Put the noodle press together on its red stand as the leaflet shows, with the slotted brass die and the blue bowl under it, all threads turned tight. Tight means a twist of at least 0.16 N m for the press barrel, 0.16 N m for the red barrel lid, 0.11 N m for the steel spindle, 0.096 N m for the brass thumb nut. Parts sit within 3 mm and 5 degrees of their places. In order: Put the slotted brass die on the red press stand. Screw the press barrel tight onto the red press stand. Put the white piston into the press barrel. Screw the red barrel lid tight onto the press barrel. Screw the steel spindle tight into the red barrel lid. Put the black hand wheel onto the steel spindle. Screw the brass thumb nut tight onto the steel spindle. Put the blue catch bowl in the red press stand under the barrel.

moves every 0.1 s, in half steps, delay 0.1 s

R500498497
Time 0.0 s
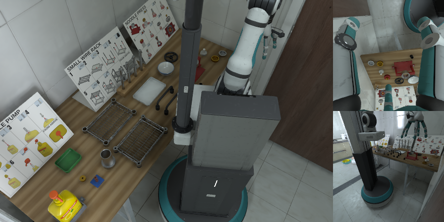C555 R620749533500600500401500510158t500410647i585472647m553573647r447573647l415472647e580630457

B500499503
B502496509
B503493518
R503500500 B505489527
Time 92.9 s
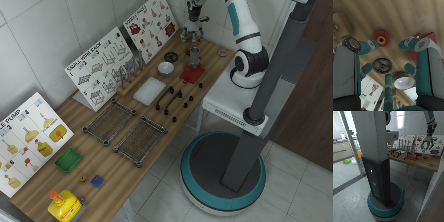C555 R542798601500600499456499410075t500454647i543486646m527537646r473537646l456486647e567660535

R503556525502428501500
R503540513502450501500
R500518503503474500500
hold
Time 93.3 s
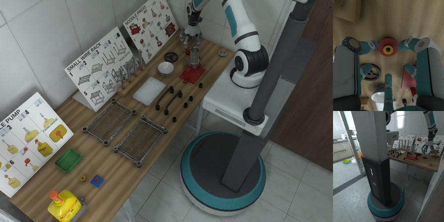C555 R542810607500600499503499400075t500454647i543486646m527537646r473537646l456486647e566671543

R500498497502500501500
hold
hold
R501522498
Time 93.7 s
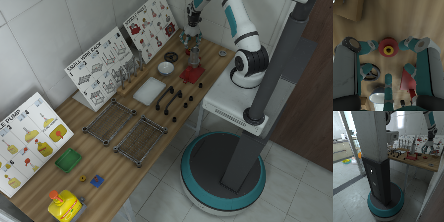C555 R542810607500600500504500400075t500454647i543486646m527537646r473537646l456486647e566671543

R501548498
R501562498
R501562498
R503550497
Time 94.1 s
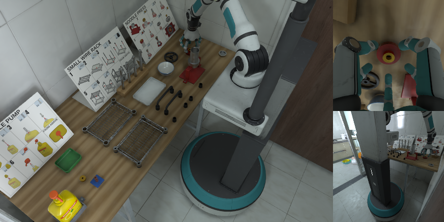C555 R542821607500600500504500400075t500454647i543486646m527537646r473537646l456486647e565678546

R501534498
R501516498
hold
hold
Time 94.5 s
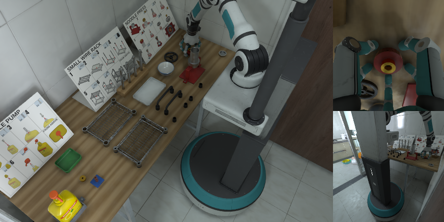C555 R542827607500600500504500400075t500454647i543486646m527537646r473537646l456486647e564684548

R500498497
hold
hold
R500498497
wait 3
Rt500504500i497501500m498497500r502498500l504501500
Rt500506500i496501500m498496500r503496500l505502500
Ri496501500m498496500l505502500
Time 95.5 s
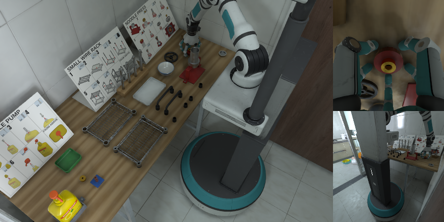C555 R542827606500600500504500400074t500455647i542486646m526537646r473537646l457486647e564684548

Rt500506500i496501500m498496500r503496500l505502500
Rt500506500i496502500m497497500r503497500l505502500
Rt500506500m497497501r502497501l505502500
Rt500501500i496501501m497497501r502496501l505502500
